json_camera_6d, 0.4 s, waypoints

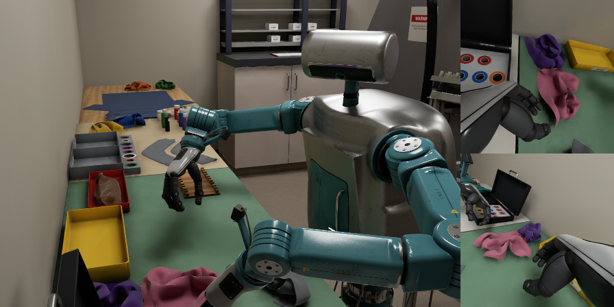R -102 122 1116, 23 97 4, -76 20 -62, 39, tips 15 20 124, 21 74 126, 4 74 126. L -1 257 876, 11 26 96, 73 -68 10, 30, tips 15 -24 124, 21 -69 125, 4 -69 125. Base. Camera 589, 0 -95 -31
{"right": {"position": [-0.102, 0.122, 1.116], "rotation": [0.611, -0.112, -0.784, -0.759, 0.200, -0.620], "gripper": 0.039, "thumb": [0.015, 0.020, 0.124], "index": [0.021, 0.074, 0.126], "middle": [0.004, 0.074, 0.126]}, "left": {"position": [-0.001, 0.257, 0.876], "rotation": [-0.675, -0.689, 0.264, 0.730, -0.677, 0.098], "gripper": 0.030, "thumb": [0.015, -0.024, 0.124], "index": [0.021, -0.069, 0.125], "middle": [0.004, -0.069, 0.125]}, "base": [0.000, 0.000, 0.000]}

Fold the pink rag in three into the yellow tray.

{"right": {"position": [-0.102, 0.122, 1.116], "rotation": [0.611, -0.111, -0.784, -0.759, 0.199, -0.620], "gripper": 0.039, "thumb": [0.015, 0.020, 0.124], "index": [0.021, 0.074, 0.126], "middle": [0.004, 0.074, 0.125]}, "left": {"position": [0.012, 0.262, 0.901], "rotation": [-0.752, -0.638, 0.163, 0.627, -0.619, 0.472], "gripper": 0.030, "thumb": [0.015, -0.025, 0.124], "index": [0.021, -0.069, 0.125], "middle": [0.004, -0.068, 0.125]}, "base": [0.000, 0.000, 0.000]}
